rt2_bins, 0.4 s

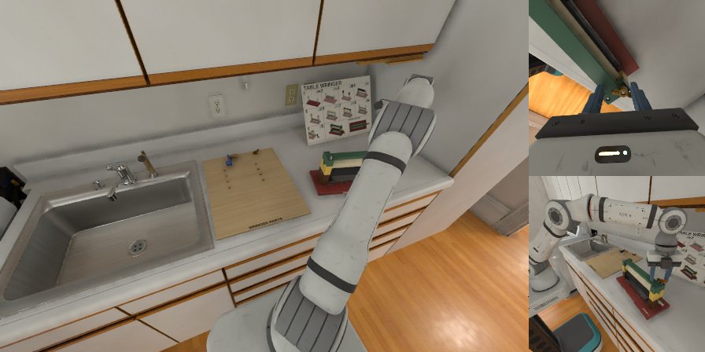R 435 -577 174, 0 1 -100, 66 -75 0, 47. Base. Camera 0 120 649, 67 -27 -69, -38 -93 0

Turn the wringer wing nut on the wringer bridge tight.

0 104 124 127 128 127 147 147 128 128 128
